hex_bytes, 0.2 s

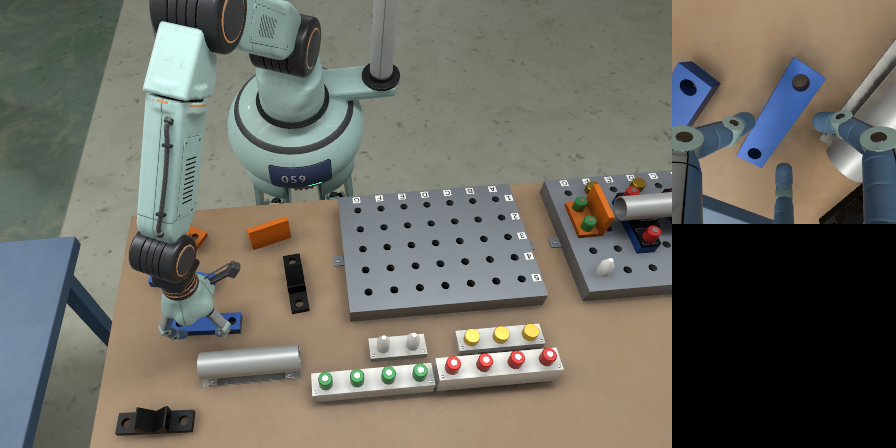R -279 913 443, -1 100 4, 5 4 -100, 61, tips 0 -39 146, 33 19 147, -33 19 147. Base. Camera 961, -2 81 59, 100 3 0

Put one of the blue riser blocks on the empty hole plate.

8017F280780080080090D800800800800800800800800800800800800
